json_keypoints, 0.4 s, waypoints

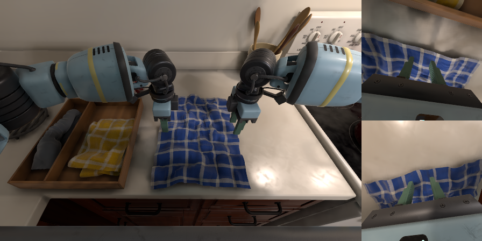R 492 -182 971, -1 0 -100, -100 -1 1, 41. L 506 52 963, 0 -1 -100, 100 0 0, 40. Base. Head 0 49. Camera 159 0 1373, 66 0 -75, 0 -100 0
{"right": {"points": [493.1, -181.7, 1090.8, 522.5, -181.3, 970.5, 461.1, -182.0, 971.1]}, "left": {"points": [506.7, 52.7, 1082.9, 536.4, 52.0, 962.8, 476.1, 51.8, 963.1]}, "base": [0.0, 0.0, 0.000], "head": [0.000, 0.849]}

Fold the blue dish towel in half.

{"right": {"points": [493.1, -181.2, 1090.8, 522.6, -180.6, 970.5, 461.2, -181.8, 971.2]}, "left": {"points": [502.3, 52.4, 1082.9, 530.4, 52.0, 962.4, 470.1, 51.8, 963.5]}, "base": [0.0, 0.2, 0.000]}
